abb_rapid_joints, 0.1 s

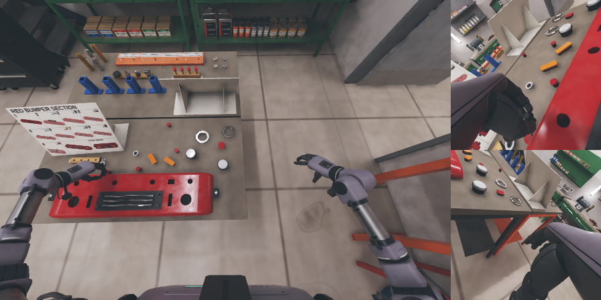R joints -20 49 114 59 -50 -22, 390 -391 142, 3 1 -100, 82 57 3, 96, tips 15 -12 123, 26 105 124, 5 106 125, -16 106 122, -40 102 103. L joints -8 61 71 101 -50 -64, 381 619 114, 2 -1 -100, -87 49 -2, 13, tips 15 -32 124, 22 -62 126, 5 -60 126, -11 -40 63, -27 -38 57. Torso joints 668. Base. Head 0 69. Camera 216 0 875, 36 0 -93, 0 -100 0
T_ROB_R: MoveAbsJ [-19.9,48.9,114.3,58.5,-50.1,-22.1], vmax, fine, tool0;
T_ROB_R: g_MoveTo 96.0;
T_ROB_R: Set_thumb [15.0,-12.0,123.1];
T_ROB_R: Set_index [25.9,105.4,124.4];
T_ROB_R: Set_middle [5.0,106.2,125.3];
T_ROB_R: Set_ring [-16.1,106.2,121.7];
T_ROB_R: Set_little [-39.7,102.0,103.2];
T_ROB_L: MoveAbsJ [-8.0,61.3,70.9,100.5,-50.4,-64.1], vmax, fine, tool0;
T_ROB_L: g_MoveTo 13.3;
T_ROB_L: Set_thumb [14.9,-32.4,124.5];
T_ROB_L: Set_index [21.7,-61.7,125.7];
T_ROB_L: Set_middle [5.0,-59.6,126.2];
T_ROB_L: Set_ring [-11.4,-40.2,63.4];
T_ROB_L: Set_little [-27.1,-37.6,57.5];
Set_torso [667.7];
Set_base [0.0,0.0,0.0];
Set_head [-0.1,68.8];

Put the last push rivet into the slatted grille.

T_ROB_R: Set_thumb [15.0,-11.9,123.1];
T_ROB_R: Set_ring [-16.1,106.2,121.8];
T_ROB_L: MoveAbsJ [-9.6,61.7,72.9,100.5,-49.0,-62.7], vmax, fine, tool0;
T_ROB_L: g_MoveTo 0.0;
T_ROB_L: Set_thumb [15.0,-36.0,123.7];
T_ROB_L: Set_index [21.7,-60.5,125.4];
T_ROB_L: Set_middle [5.0,-57.1,125.3];
T_ROB_L: Set_ring [-11.3,-40.2,63.8];
T_ROB_L: Set_little [-27.0,-37.6,57.4];
Set_base [0.0,-0.2,0.0];
